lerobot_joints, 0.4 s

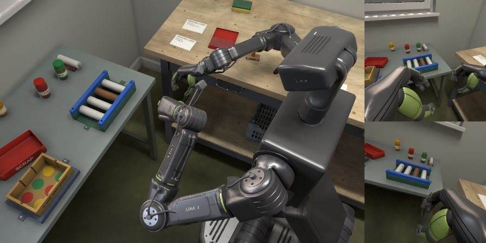R joints 66 51 -72 121 -138 67 -96, 491 -121 162, 7 36 -93, 99 -9 4, 35, tips 15 22 124, 24 72 125, 6 72 125, -10 40 66, -22 39 59. L joints 50 28 -44 135 36 -95 89, 422 21 256, 11 -56 -82, -99 -12 -5, 35, tips 15 -22 124, 24 -72 125, 6 -72 125, -9 -40 66, -21 -39 59. Torso joints 412. Base. Camera 39 603 1147, 31 -49 -81, -85 -53 0
{"right_j1.pos": 65.7, "right_j2.pos": 51.0, "right_j3.pos": -72.2, "right_j4.pos": 120.8, "right_j5.pos": -137.6, "right_j6.pos": 67.2, "right_j7.pos": -96.1, "right_grip.pos": 36, "right_thumb_x.pos": 15.2, "right_thumb_y.pos": 22.0, "right_thumb_z.pos": 124.4, "right_index_x.pos": 23.8, "right_index_y.pos": 72.3, "right_index_z.pos": 125.4, "right_middle_x.pos": 6.0, "right_middle_y.pos": 71.8, "right_middle_z.pos": 125.4, "right_ring_x.pos": -10.2, "right_ring_y.pos": 39.8, "right_ring_z.pos": 66.1, "right_little_x.pos": -21.5, "right_little_y.pos": 39.0, "right_little_z.pos": 59.2, "left_j1.pos": 50.4, "left_j2.pos": 28.4, "left_j3.pos": -44.2, "left_j4.pos": 135.1, "left_j5.pos": 36.0, "left_j6.pos": -95.5, "left_j7.pos": 88.9, "left_grip.pos": 36, "left_thumb_x.pos": 15.2, "left_thumb_y.pos": -22.1, "left_thumb_z.pos": 124.4, "left_index_x.pos": 23.9, "left_index_y.pos": -72.0, "left_index_z.pos": 125.4, "left_middle_x.pos": 6.0, "left_middle_y.pos": -71.7, "left_middle_z.pos": 125.4, "left_ring_x.pos": -9.5, "left_ring_y.pos": -40.3, "left_ring_z.pos": 66.1, "left_little_x.pos": -21.1, "left_little_y.pos": -39.3, "left_little_z.pos": 59.4, "t1.pos": 412.0, "forward.pos": 0.0, "left.pos": 0.0, "turn_left.pos": 0.0}

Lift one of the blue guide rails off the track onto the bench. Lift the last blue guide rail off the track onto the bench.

{"right_j1.pos": 65.7, "right_j2.pos": 51.0, "right_j3.pos": -72.2, "right_j4.pos": 120.9, "right_j5.pos": -137.6, "right_j6.pos": 67.3, "right_j7.pos": -96.1, "right_grip.pos": 36, "right_thumb_x.pos": 15.2, "right_thumb_y.pos": 22.3, "right_thumb_z.pos": 124.0, "right_index_x.pos": 23.8, "right_index_y.pos": 72.1, "right_index_z.pos": 125.0, "right_middle_x.pos": 6.0, "right_middle_y.pos": 71.9, "right_middle_z.pos": 125.4, "right_ring_x.pos": -10.4, "right_ring_y.pos": 39.9, "right_ring_z.pos": 66.1, "right_little_x.pos": -21.0, "right_little_y.pos": 38.9, "right_little_z.pos": 59.9, "left_j1.pos": 50.4, "left_j2.pos": 28.4, "left_j3.pos": -44.1, "left_j4.pos": 135.2, "left_j5.pos": 36.0, "left_j6.pos": -95.5, "left_j7.pos": 89.0, "left_grip.pos": 36, "left_thumb_x.pos": 15.2, "left_thumb_y.pos": -22.3, "left_thumb_z.pos": 123.9, "left_index_x.pos": 23.8, "left_index_y.pos": -71.9, "left_index_z.pos": 125.1, "left_middle_x.pos": 6.0, "left_middle_y.pos": -71.8, "left_middle_z.pos": 125.4, "left_ring_x.pos": -9.5, "left_ring_y.pos": -40.2, "left_ring_z.pos": 66.1, "left_little_x.pos": -20.9, "left_little_y.pos": -39.3, "left_little_z.pos": 59.3, "t1.pos": 412.0, "forward.pos": 103.4, "left.pos": 1.2, "turn_left.pos": 3.5}
